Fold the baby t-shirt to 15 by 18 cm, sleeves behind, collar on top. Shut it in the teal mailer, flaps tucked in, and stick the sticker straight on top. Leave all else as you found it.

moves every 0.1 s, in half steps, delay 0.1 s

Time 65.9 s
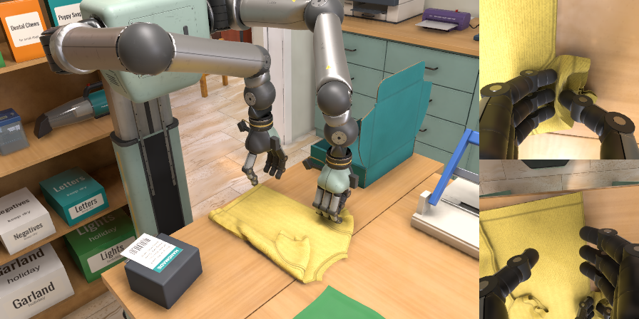C531 R504656486500600500576500565045t500468645i523531647m500530647r477531647e451554445 L548671460498600498571502570004t500509642i523489644m500488644r477490644e548564528

L493504498t500496499i500502500m500501500r500502500
L493504498t500494498i500502500m500502500r500502500
L493504498t500492497i500503500m500503500r500503500
L493504498t500493497i500503500m500504500r500503500
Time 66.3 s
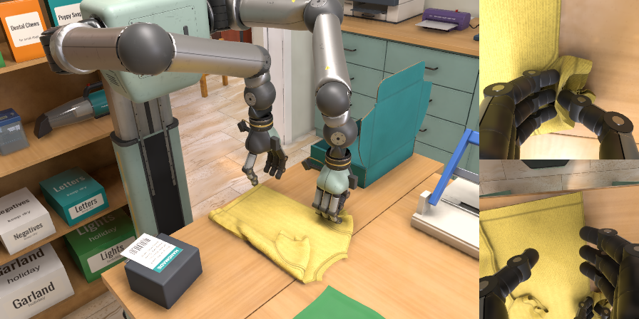C531 R504656486500600500576500565045t500468645i523531647m500530647r477531647e451554445 L548671459498600498571502570000t500507641i523492644m500490644r477493644e548564527

Lt500493497
L494504499t500492497i500502500r500502500
L493504498m500505499
L492504499
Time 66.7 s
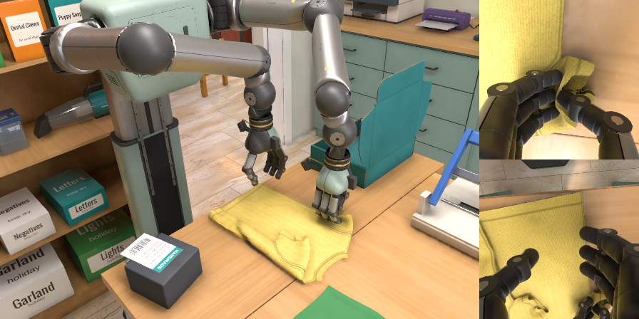C531 R504656486500600500576500565045t500468645i523531647m500530647r477531647e451554445 L547671459498600498571502570000t500507642i523494644m500490644r477495644e547564527

L492504499t500491497i500501500m500506499r500502500
L493504498
Lt500491496i500501500
Lt500491496i500502500m500507499r500502500
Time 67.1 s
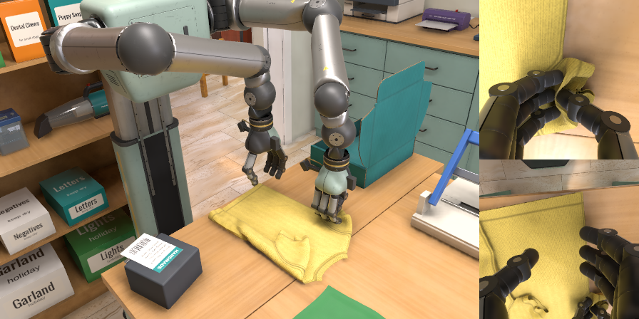C531 R504656486500600500576500565045t500468645i523531647m500530647r477531647e451554445 L547671458498600498571502570000t500506642i523495644m500489645r477497644e547564526

L496504501m500508498
hold
Lt500490495r500502499
Li500501499
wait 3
R501500502 L496500501
R505500504498500501500 L494496499502500499500
R508500504497502502500 L494492499
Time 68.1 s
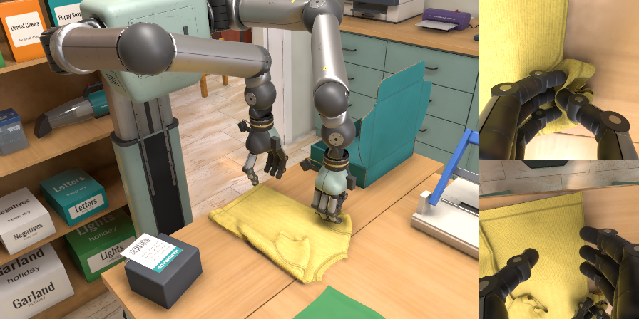C531 R505657486500600500576500565045t500468645i523531647m500530647r477531647e451554445 L546670458498600499571502570000t500506642i523498643m500489646r477498644e547564526

R510500503497502502500 L496488501500500497500
R512500506497502502500 L496484501500502497500m500509497
R510502507497502502500e519490526 L494480499503502498500m500510497
R512504506498502504500e522488529 L493480498503500498500
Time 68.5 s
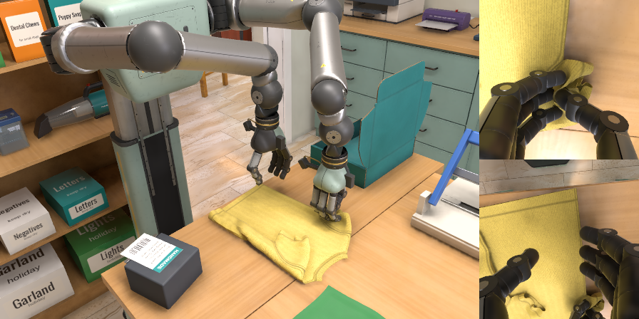C531 R508657487497600497577504563045t500468645i523531647m500530647r477531647e456553450 L546667458500600500572500570000t500504642i523498643m500488647r477498643e546562525

R514504505497502502500e522492529 L492480496502500496500
R514506505495502504500e522498529 L491480494502500496500i500501500r500501500
R511506504495502504500 L491480494505500496500
R510506503496504505500 L491478494505500496500
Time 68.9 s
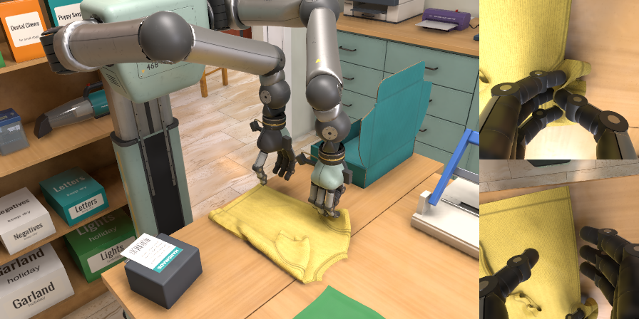C531 R511659488494600495578508562045t500468645i523531647m500530647r477531647e459552455 L545664457502600502572497570000t500504642i523498643m500488647r477499643e544560523

R506510501496504505500 L490478493504500495500t500491496
R503510500495502504500 L490478493504500495500
R503510500495502504500 L488480494504500495500
R501510502495502504500 L487482492504500495500m500511496r500501500
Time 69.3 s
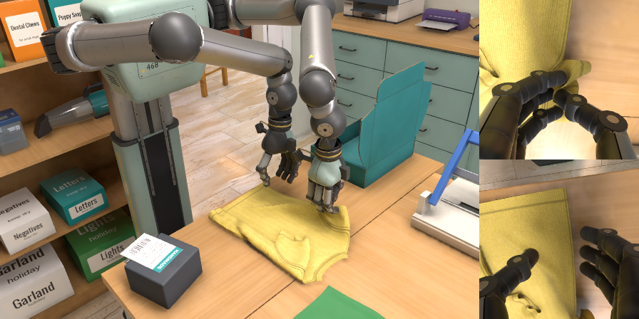C531 R513661488490599492579512560045t500468645i523531647m500530647r477531647e463554460 L543659455505600505571493570000t500504642i523498643m500488647r477499644e541558520

R500512500497502502500 L488482491504500495500i500501500
R499512498497502502500 L487484492m500512496
R499512498497502502500 L488486494503500498500
R498510501497502502500 L490486493503500498500r500501500
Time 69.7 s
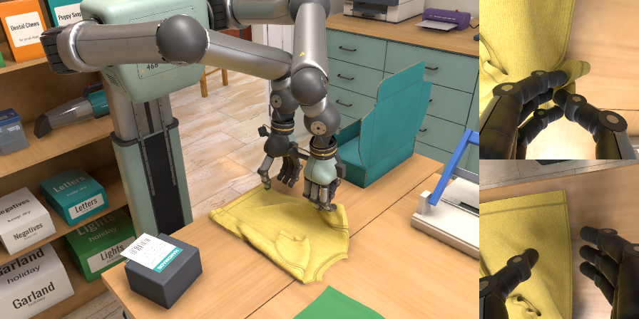C531 R513664487488599490580516558045t500468645i523531647m500530647r477531647e465556463 L541656453508599507571489569000t500504642i523499643m500488647r477500644e537556517

R498510501497502502500 L491488494502500496500t500491496
R498508501 L492492496502500496500
R498506501498502501500 L492494496i500501500
R497502500 Lt500491495
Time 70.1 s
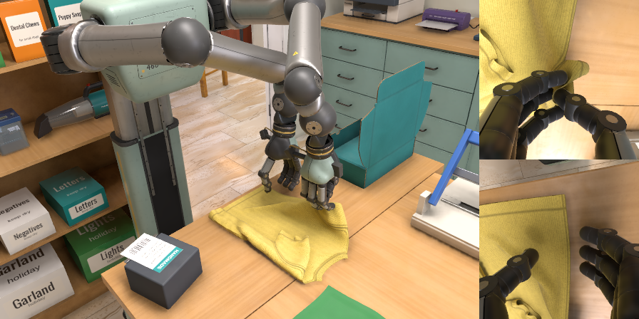C531 R514666487486598488580518557045t500468645i523531647m500530647r477531647e467558466 L540654452511599509571486569000t500503642i523499643m500487647r477501644e534555514

L496496501m500513496r500501500
Lt500490495i500501500
hold
Lm500513495
Li500501500m500514495
Lr500501500
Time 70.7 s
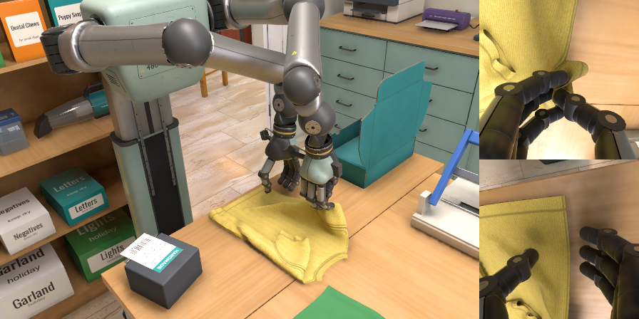C531 R513666487486598488580519557045t500468645i523531647m500530647r477531647e467558466 L539654451511599509571486569000t500503643i523500644m500487648r477501644e533555514

R498500501
R498502501
R496504501
R496506501
R498506501 Li500501500
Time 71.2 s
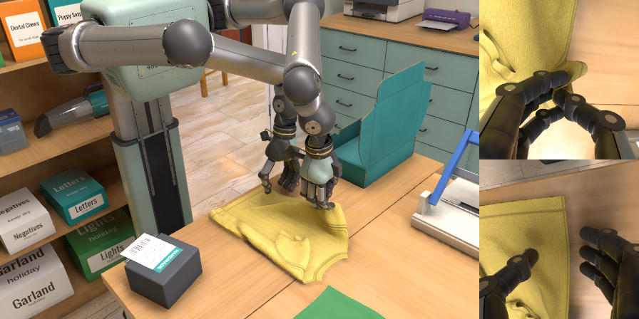C531 R513667487486598488580519557045t500468645i523531647m500530647r477531647e467559466 L539654451511599509571486569000t500503643i523501644m500487648r477502644e533555514

R498504501
R496504501
R496504501 Lt500489495
R497504500
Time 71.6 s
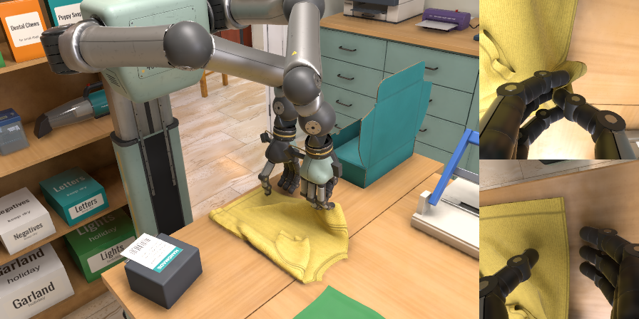C531 R513669487485598488580519557045t500468645i523531647m500530647r477531647e468560466 L539654451511599509571486569000t500503643i523501644m500487648r477502644e533555514

R498504501
R498504501 Lt500489494m500515494r500501499
R497504500 Li500501499
R497506500
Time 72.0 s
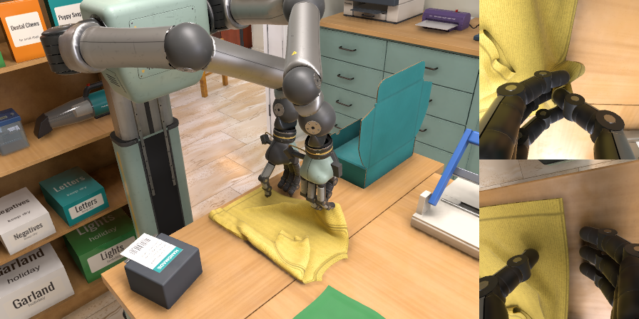C531 R513670488486598488580519557045t500468645i523531647m500530647r477531647e468561467 L539654451511599509571486569000t500502643i523501644m500487648r477503643e533555514

R497498500
Rm500501500
Ri500501500
hold
hold
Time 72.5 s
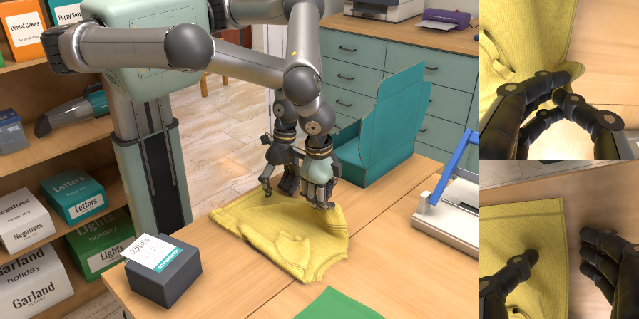C531 R514670487486598488580519557045t500468645i523531647m500531647r477531647e468561466 L539654451511599509571486569000t500502643i523502643m500487648r477503643e533555514

hold
R499498498497504500500i500499500
R499496496497506500500t500501500m500499500r500499500
R498496497498508501500
R496498495498508501500i500499500m500498500r500498500
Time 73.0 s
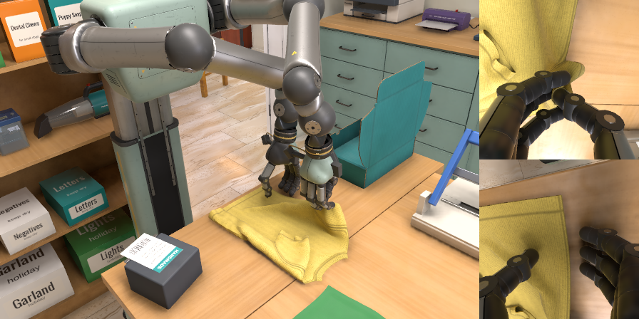C531 R514670487485598487582520554045t500468645i523530647m500530647r477530647e468561467 L539654451511599509571486569000t500502643i523502643m500487648r477503643e533555514

R496498495497506500500t500501500i500499500r500499500
Rt500501500i500499500r500499500
R496498498i500499500
R495498496t500502500i500499500m500499500r500499500
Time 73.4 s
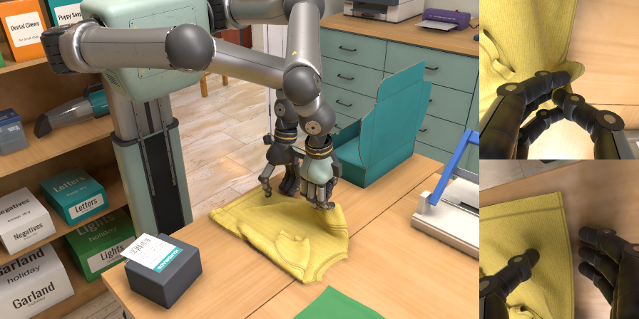C531 R514669486484598486584521551042t500469645i523529647m500529647r477529647e468561467 L539654451511599509571486569000t500502643i523502643m500487648r477503643e533555514

R492498496i500499500
R492498496i500499500m500499500r500498500
R493500498i500499500r500499500
R493500498t500501500i500499500m500499500r500499500
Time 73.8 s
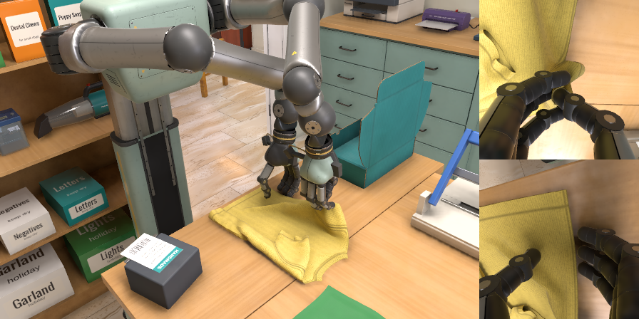C531 R513669485484598486584520551040t500470645i523528646m500528647r477528647e467561466 L539654451511599509571486569000t500502643i523502643m500487648r477503643e533555514

R492498496i500499500
R491498494t500501500i500499500m500499500r500499500
R491498494i500499500m500499500
R489498496t500501500i500499500m500499500r500499500
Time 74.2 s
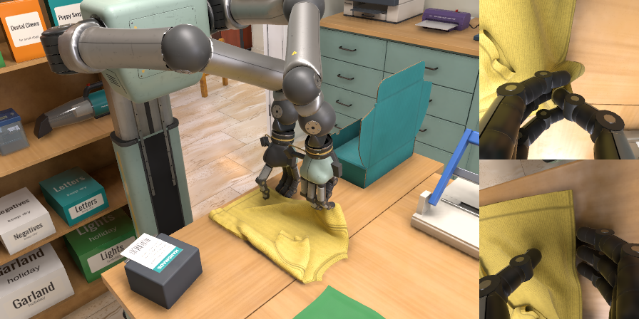C531 R511670484484598486584520551039t500471645i523527646m500527647r477527647e467561465 L539654451511599509571486569000t500502643i523502643m500487648r477503643e533555514

R489498496i500499500m500499500r500499500
R490500497i500499500
hold
hold
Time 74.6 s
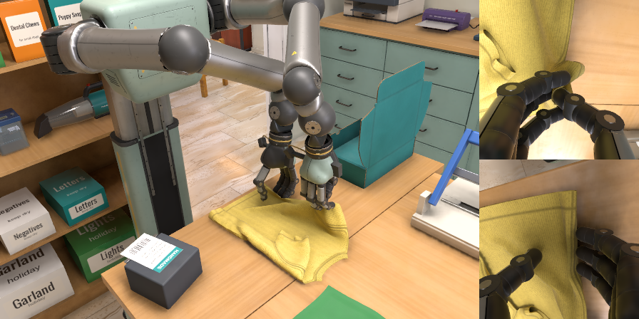C531 R510670483484598486584520551037t500472645i523527646m500526647r477526647e466561463 L539654451511599509571486569000t500502643i523502643m500487648r477503643e533555514

R497498500
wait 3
R497500500502498499500t500501500
R497500500504494499500t500505499i500498500m500498500r500498500
R497500500504494499500t500502500i500499500
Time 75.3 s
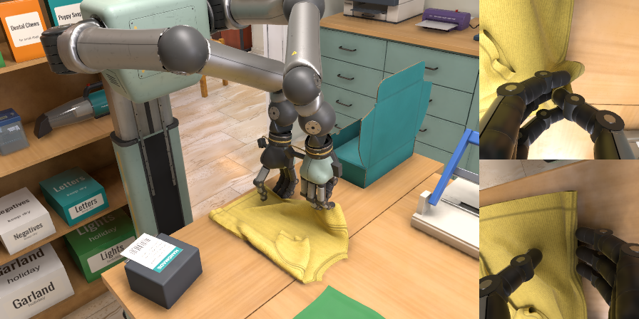C531 R510670483485598487583520552037t500472645i523526646m500526647r477526647e466561462 L539654451511599509571486569000t500502643i523502643m500487648r477503643e533555514

R500500500505494496500t500505500i500496500m500495500r500495500
R500498500504494495500t500505500i500495500m500495500r500495500
R497498500504494495500t500505500m500495500r500495500
R498500501505494496500t500505500i500495500m500495500r500495500
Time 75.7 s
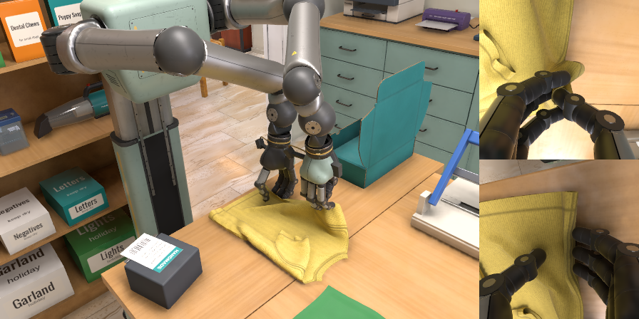C531 R510670483488599489581516556027t500477645i523522646m500522647r477521647e464560460 L539654451511599509571486569000t500502643i523502643m500487648r477503643e533555514

R498500501505494496500t500505500i500495500m500495500r500495500
R497498502505494496500t500505500i500495500m500495500r500495500
R498498501505496494500t500505500i500495500m500495500r500495500
R498500501505496494500t500504500i500495500m500496500r500496500
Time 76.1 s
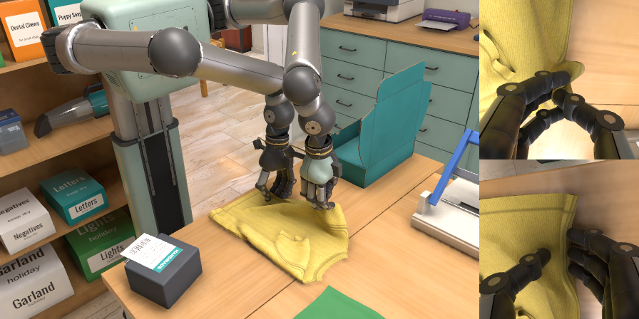C531 R510670483491599493579512560016t500483645i523517646m500516647r477516647e462560457 L539654451511599509571486569000t500502643i523502643m500487648r477503643e533555514

R496500501505494496500t500503499i500499500m500498499r500498499
R498498501504494495500t500501500i500499500m500498500r500499500
R500498503505494494500t500504500i500497500m500496500r500496500
R498498501505494494500i500495500m500496500
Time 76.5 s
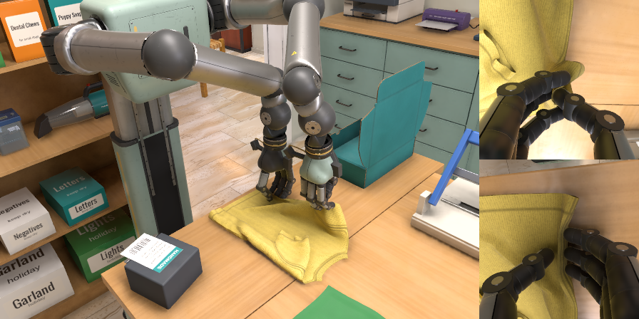C531 R511670483496600496577506564009t500486645i523514646m500513646r477513646e460560454 L539654451511599509571486569000t500502643i523502643m500487648r477503643e533555514

R497498500505494494500t500504500i500495500m500495500r500495500
Rt500505500i500495500m500495500r500495500
Ri500495500m500495500r500495500
Rt500505500i500495500m500495500r500495500
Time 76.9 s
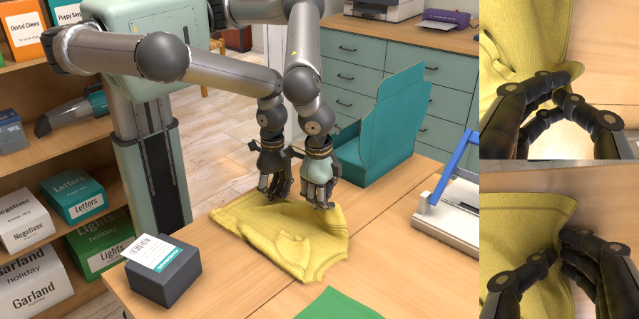C531 R510670483499600499575502566001t500490645i523508647m500508647r477507647e457560450 L539654451511599509571486569000t500502643i523502643m500487648r477503643e533555514

Rt500506500i500495500m500493499r500495500
Rt500507499i500495500m500492499r500495500
Rt500506497i500498499m500494497r500498499
Rt500513494i500495498m500490496r500495498
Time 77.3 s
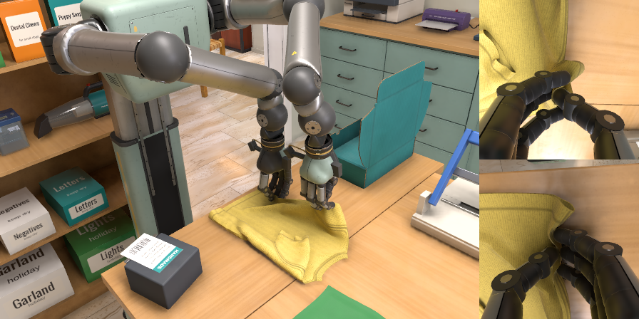C531 R511670483499600499575502566000t500490647i523503647m500508649r477502647e457560450 L539654451511599509571486569000t500502643i523502643m500487648r477503643e533555514

Rt500519490i500492496m500486494r500492496
Rt500520490m500485494
hold
hold
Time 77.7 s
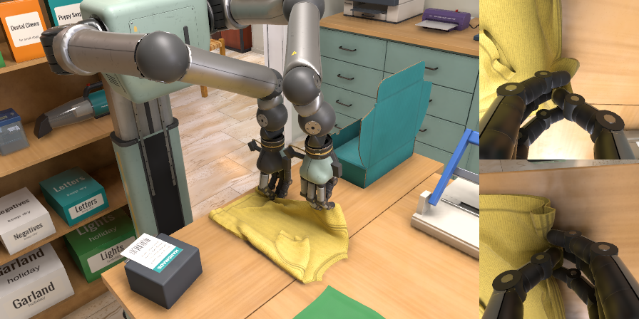C531 R511670483499600499575502566000t500494645i523496644m500510649r477496644e457560450 L539654451511599509571486569000t500502643i523502643m500487648r477503643e533555514

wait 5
R497496500502500499500 L496498501
R496494501503500498500 L494498499
R496492501504498495500
R496492501504498495500 L494498499
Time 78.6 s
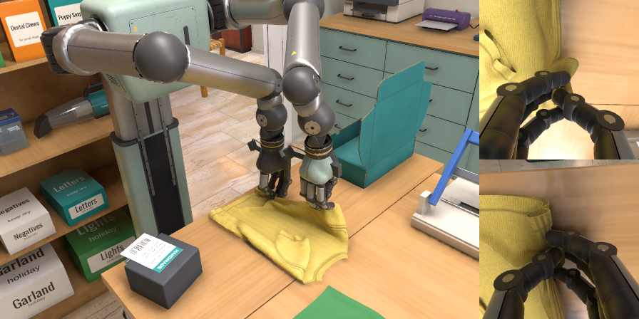C531 R510670483500600500575500566000t500495645i523495643m500511650r477495644e456560449 L539654451511599509571486569000t500502643i523502643m500487648r477503643e533555514

R494492499504500495500t500515492 L493500498
R494492499505500494500 L492500496
R493490498507498492500 L492500496
R490490497507498490500e474494475 L491500494
